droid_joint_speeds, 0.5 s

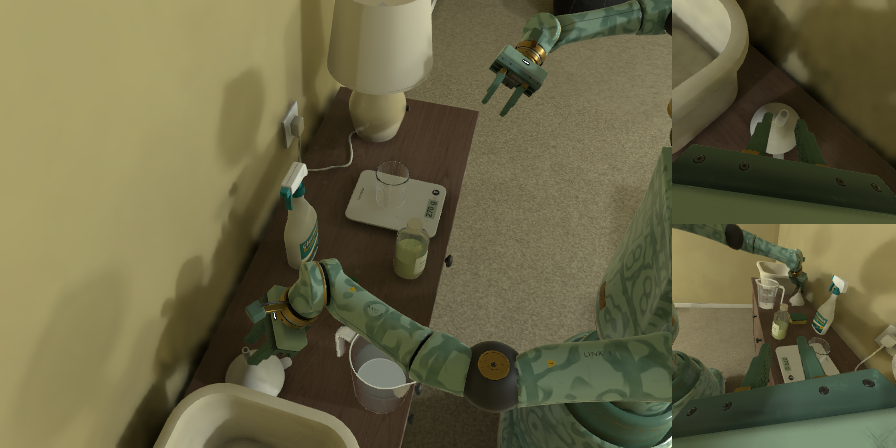R joints 54 94 -54 112 -33 58 -126, 436 -301 260, 32 89 -32, 91 -18 38, 36. L joints 87 23 -82 47 65 -76 -94, 757 320 116, 54 34 -77, 52 -85 -1, 32. Torso joints 290. Camera 469 672 998, 21 -59 -78, -95 -31 -2

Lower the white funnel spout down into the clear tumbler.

[0.00, 0.00, 0.00, 0.00, 0.00, 0.00, 0.00, 0.67, -0.03, -0.16, 0.01, -0.39, -0.03, 0.24, -0.23, 0.71, 0.000]
